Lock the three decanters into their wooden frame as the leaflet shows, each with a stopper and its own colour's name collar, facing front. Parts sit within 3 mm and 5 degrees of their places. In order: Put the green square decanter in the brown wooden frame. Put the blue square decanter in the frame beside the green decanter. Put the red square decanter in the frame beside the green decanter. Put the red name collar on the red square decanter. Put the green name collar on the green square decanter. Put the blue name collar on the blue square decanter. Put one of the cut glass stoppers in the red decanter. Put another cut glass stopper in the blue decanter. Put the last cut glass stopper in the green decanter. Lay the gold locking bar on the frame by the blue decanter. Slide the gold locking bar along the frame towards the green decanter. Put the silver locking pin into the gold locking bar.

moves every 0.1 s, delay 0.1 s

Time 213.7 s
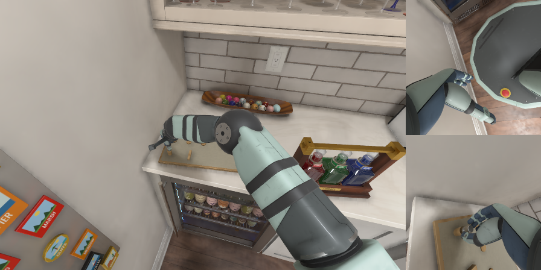C545 R462644379500600499454501589018t512523605i517553605m504555605r490553603e517561313 L456770212516580442521440423080t513510603i518411604m503411605r489410602e447648232 E485545

Rt500504500i500496500m500495500r500494499
Rt500505500i500496500m500495500r500494499
Rt500505500i500496500m500495500r500494500
Rt500501500i501500500m500499500r500497500
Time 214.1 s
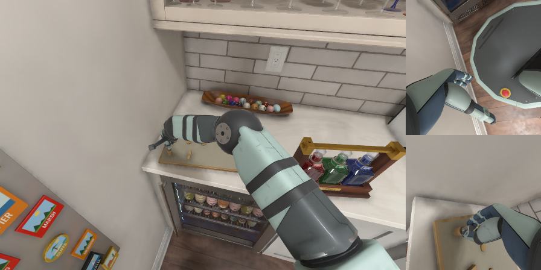C545 R462644379500600499454501589011t513526605i517550605m504550606r490546602e517561313 L456770212516580442521440423080t513510603i518411604m503411605r489410602e447648232 E485545

Rt501507498i500497499m500499499
Rt501513495i500494498m500497498
Rt501516494i499492497m500495497
Rt501512496i500493498
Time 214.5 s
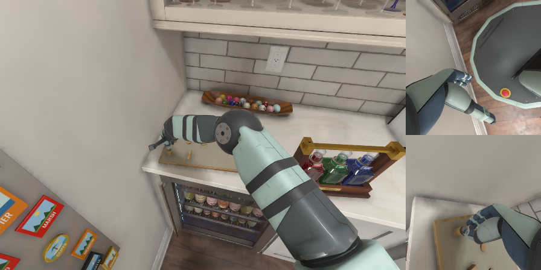C545 R462644379500600499454501589008t513529604i518550605m503550605r490545602e517561313 L456770212516580442521440423080t513510603i518411604m503411605r489410602e447648232 E485545

Rt500509497m500494498r500499500
hold
hold
R501493499i499494498m501495498
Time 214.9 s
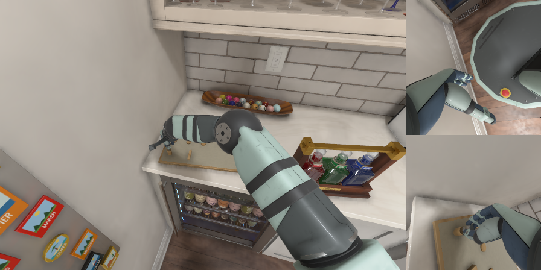C545 R462644379500600499454501589008t513529604i518549605m503550606r490544602e517561313 L456770212516580442521440423080t513510603i518411604m503411605r489410602e447648232 E485545

R501486499
R501479499
R502474498
R507475497500499500500
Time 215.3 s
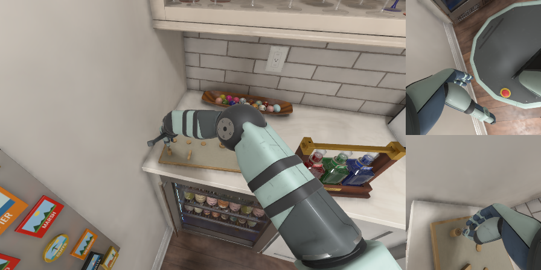C545 R462636379500600499454501589008t513529604i518549605m503550606r490544602e518555312 L456770212516580442521440423080t513510603i518411604m503411605r489410602e447648232 E485545

R514480496500497500500
R526485493500495500500
R537488490500492500500
R545488488500490500500
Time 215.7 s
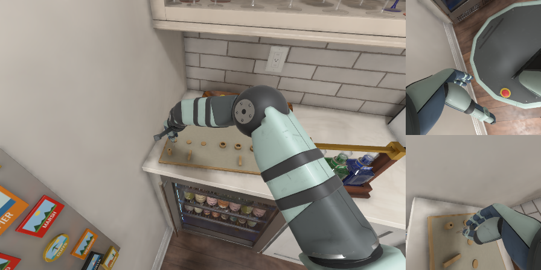C545 R472629376500600499447501585008t513529604i518549605m503550606r490544602e529545312 L456770212516580442521440423080t513510603i518411604m503411605r489410602e447648232 E485545

R549488487500489500500
R551487486500489500500t500511497
R551487485500489500500t500510497
R550486485500490500500t500511496i499493497
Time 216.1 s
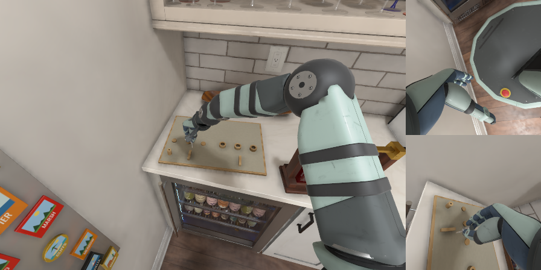C545 R494624371500600500434500576008t513528604i518549605m503550606r490544602e549534310 L456770212516580442521440423080t513510603i518411604m503411605r489410602e446648232 E485545

R549485485499491500500t500510497i499494498e547487487
R549482485499493500500
R549480485500494500500t500511497
R547478485500495500500t500510497
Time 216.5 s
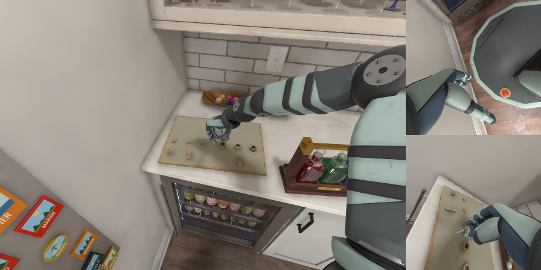C545 R515617365499600500426499568008t513528604i517549605m503550606r490544602e568528302 L456770212516580442521440423080t513510603i518411604m503411605r489410602e446648232 E485545

R546477485500497499500
R544475485500498499500t500511497
R544474485t500512496i500493497m500494497
R543472485t500514495i500492497
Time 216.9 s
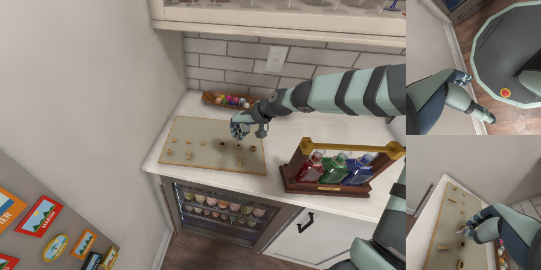C545 R534607359500600501424499565008t513528604i518548605m503550605r490544602e583523289 L456770212516580442521440423080t513510603i518411604m503411605r489410602e446648232 E485545

R540472485499501500500t500512496i500493497
R531477488499502500500t500514495i499492497m501494497
R521485492m501493497e485481484
R516487494500501499500t500512496i499493497m501494497e465472490
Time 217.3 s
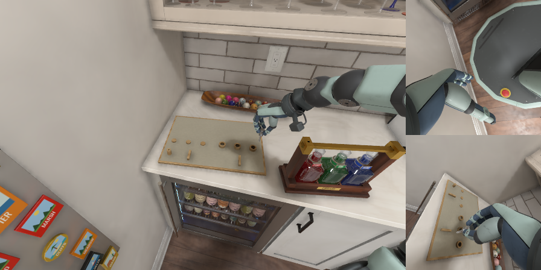C545 R548598354499600500425499566007t513529604i518548605m503550605r490544602e586518278 L455770213516580442522440423080t513510603i518411604m503411605r489410602e445648233 E485545

R514485494500502499500t500509497i499495498m501495498e467477491
R518483492500502500500e472484492
R529477488500503500500e471485492
R537471486500503500500e474487492
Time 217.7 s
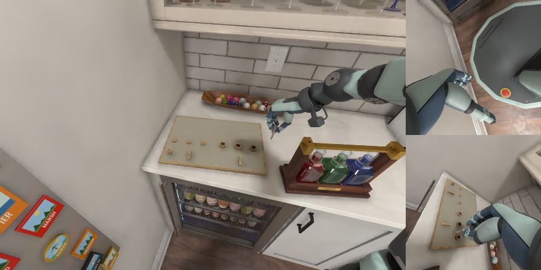C545 R558590351500600500427500569008t512528604i517548605m504550605r490544602e573510274 L456770212516580442521440423080t513510603i518411604m503411605r489410602e446648232 E485545

R539470486500503500500e484492494
R536475488500502501500t501511496i500494498e494498499
R530485495t501512496m500494497e502503505
R525497502t500510497i500495498e506507511
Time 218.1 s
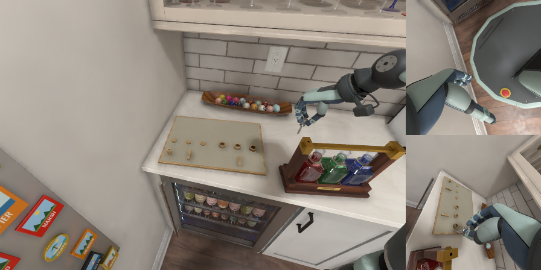C545 R574580347500600500429500571008t513528604i517548605m504550605r490544602e569508273 L456770213516580442521440423080t513510603i518411604m503411605r489410602e446648233 E485545

R518509509e507510519
R511515512500499500500m500495498e505511523
R505514509e502510519
R501509504e500507512
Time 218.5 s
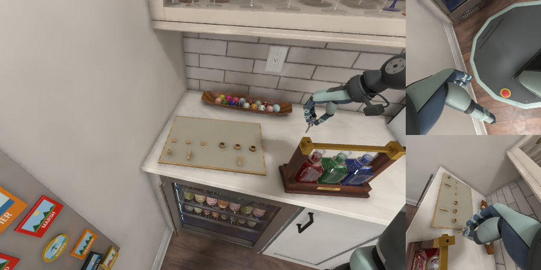C545 R579585351500600500429500570008t512528604i518548605m503550605r490544602e571512281 L456770212516580442521440423080t513510603i518411604m503411605r489410602e446648232 E485545

R499503501e500503506
R499499499
hold
hold
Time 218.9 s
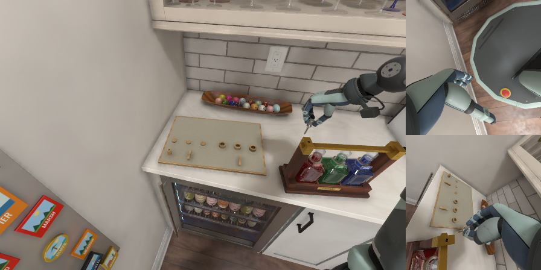C545 R580586351500600500429500570008t512528604i518548605m503550605r490544602e571513283 L456770212516580442521440423080t513510603i518411604m503411605r489410602e446648232 E485545

hold
hold
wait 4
R498498498500499500500
hold
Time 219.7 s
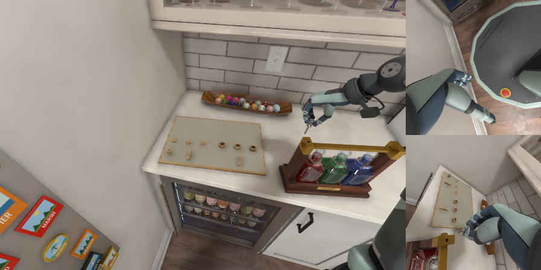C545 R580586351500600500429500570008t512528604i518548605m503550605r490544602e571513282 L456770212516580442521440423080t513510603i518411604m503411605r489410602e446648232 E485545

hold
R501501494501500499500
R504502490501500498500
R506503487501499497500e491498501
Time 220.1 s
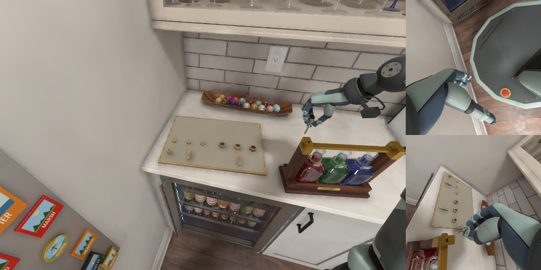C545 R580586350501600500428500569008t512528604i518548605m503550605r490544602e570512281 L456770212516580442522440423080t513510603i518411604m503411605r489410602e446648232 E485545

R506505487501499497500e488500506
R503508491
R501508496500500499500
R500508498
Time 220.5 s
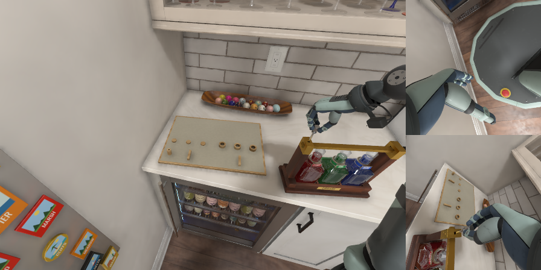C545 R582589347504600501427502569008t512528604i518548605m503550605r490544602e568512284 L456770212516580442521440423080t513510603i518411604m503411605r489410602e446648232 E485545

R499506499
R499503498
hold
hold
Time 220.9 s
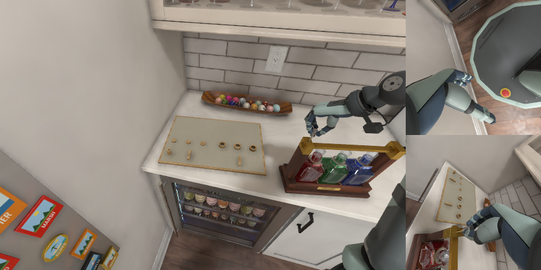C545 R582592346504600501427502569008t512528604i518548605m503550605r490544602e567513284 L456770212516580442522440423080t513510603i518411604m503411605r489410602e446648232 E485545

R499499499
R499500499
R499503499
R499507498
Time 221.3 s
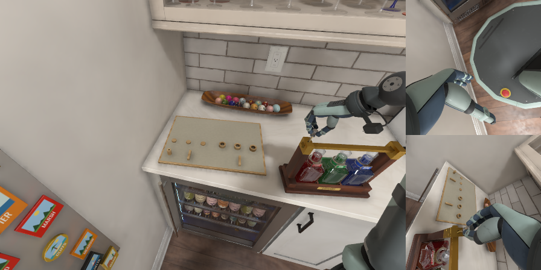C545 R582592347504600501427502569008t512528604i518548605m503550605r490544602e567513285 L456770212516580442521440423080t513510603i518411604m503411605r489410602e446648232 E485545

R499511498
R500513498
R500511498
R499507498
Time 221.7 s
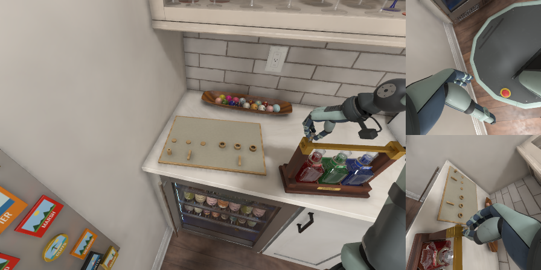C545 R582597346504600501427502569008t512528604i518548605m503550605r490544602e568515287 L456770212516580442521440423080t513510603i518411604m503411605r489410602e446648232 E485545

R499503498
hold
Rt501511497m501494497
Rt501512496i499494498m501493497
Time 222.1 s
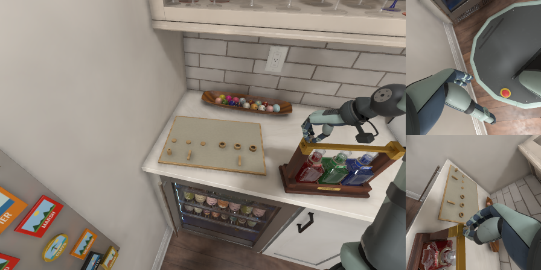C545 R582598346504600501427502569008t512528604i518548605m503550605r490544602e568515288 L456770212516580442521440423080t513510603i518411604m503411605r489410602e446648232 E485545

Rt501510497i499495498m501495498
Rt500503499i500498499m500498499
Rt500499500i501500500m499500500
Ri500501500m500501500r500501500
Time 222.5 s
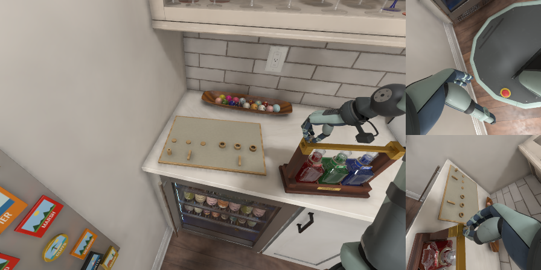C545 R582598346504600501427502569009t512528604i517549604m503550605r490544602e568515288 L456770212516580442521440423080t513510603i518411604m503411605r489410602e446648232 E485545

Rt500499500i500501500m500501500r500502500
Ri500502500m500501500r500502500
Rt500497500i500503500m500503500r500504500
Rt500496500i500504500m500505500r500504500
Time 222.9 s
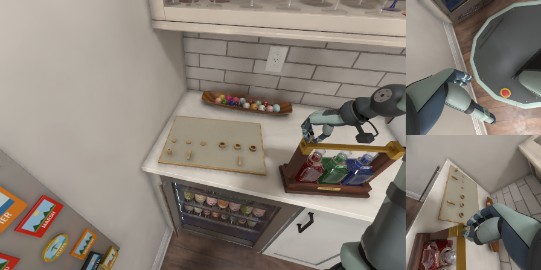C545 R582598346504600501427502569012t512526604i518550605m503552605r490546602e568515288 L456770212516580442521440423080t513510603i518411604m503411605r489410602e446648232 E485545

Rt500497500m500504500
Ri500502500r500505500
Ri500502501r500507500
Rr500507500
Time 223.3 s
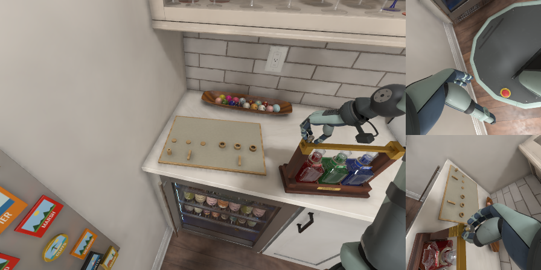C545 R582599346504600501428502569020t512523604i518554605m503556605r490551602e568515288 L456770212516580442521440423080t513510603i518411604m503411605r489410602e446648232 E485545

Rm501500500
Ri500501500
hold
R499498499t500499500i500502500m500501500r500501500
R499494499t500495500i500505500m500504500r500504500
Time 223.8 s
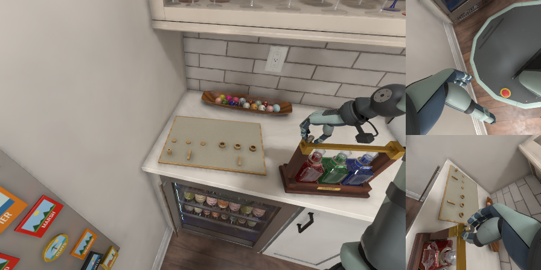C545 R582598346504600501428502569021t512523604i518556605m504556605r490557602e568515288 L456770212516580442521440423080t513510603i518411604m503411605r489410602e446648232 E485545

R498489499t500494500i500505500m500505500r500505500
R498481499
R497475501500501501500
R495472506500504502500
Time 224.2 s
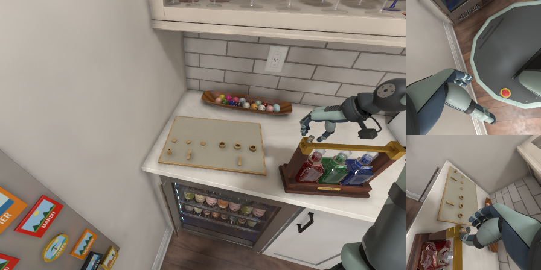C545 R582593347504600501428502569031t512517604i518561605m504561605r490562602e567513284 L456770212516580442521440423080t513510603i518411604m503411605r489410602e446648232 E485545

R494472512499506503500
R493471515499507503500
R492471516500508502500
R492474514501507501500
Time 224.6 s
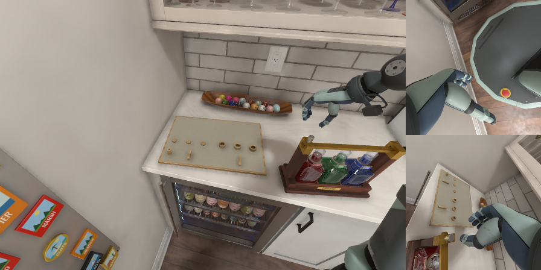C545 R579581352500600500434500575032t512517604i518561605m504561605r490562602e568511281 L456770212516580442522440423080t513510603i518411604m503411605r489410602e446648232 E485545

R494479511500506500500
R496486507500504500500
R497491504
hold
